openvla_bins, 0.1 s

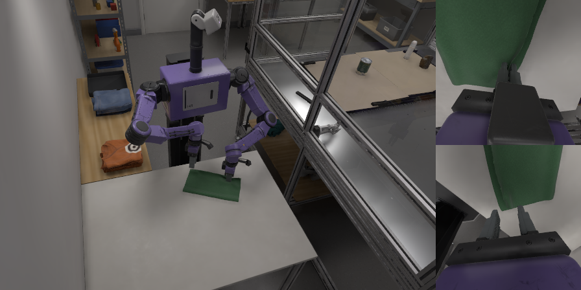R -136 100 1695, -11 87 48, -13 47 -88, 40. L 60 182 1696, -8 72 69, 19 -67 72, 8. Base. Camera 1329, 7 -71 -70

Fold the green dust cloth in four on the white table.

128 128 128 128 128 128 108 128 128 128 128 128 128 22 128 128 128
